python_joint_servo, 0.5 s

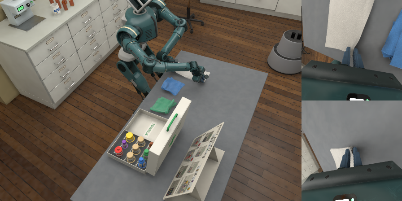R joints 84 34 -97 73 -78 53 38, 601 -123 28, 21 43 -88, -3 -89 -45, 10. L joints 90 -23 -107 76 -95 101 95, 351 -110 26, 21 42 -88, -1 -90 -44, 10. Torso joints 325. Base. Camera 1024 -1455 1343, -38 56 -74, 87 49 -8
right.servo_j([1.466, 0.590, -1.692, 1.273, -1.353, 0.923, 0.667])
right.gripper.move(0.010)
left.servo_j([1.562, -0.403, -1.865, 1.319, -1.659, 1.758, 1.659])
left.gripper.move(0.010)
torso.move(0.325)
base.move(0.000, 0.000, 0.000)

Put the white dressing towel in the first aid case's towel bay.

right.servo_j([1.471, 0.583, -1.693, 1.274, -1.355, 0.923, 0.678])
right.gripper.move(0.022)
left.servo_j([1.567, -0.390, -1.861, 1.337, -1.655, 1.761, 1.669])
left.gripper.move(0.021)
